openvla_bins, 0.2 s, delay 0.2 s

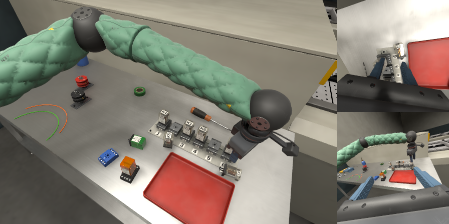R -22 285 133, 14 -61 78, 99 13 -8, 110. L 217 125 524, 6 62 78, -80 50 -33, 44. Camera 564, 2 -73 -68

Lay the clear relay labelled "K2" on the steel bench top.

128 128 128 128 128 128 255 137 139 125 151 97 121 103
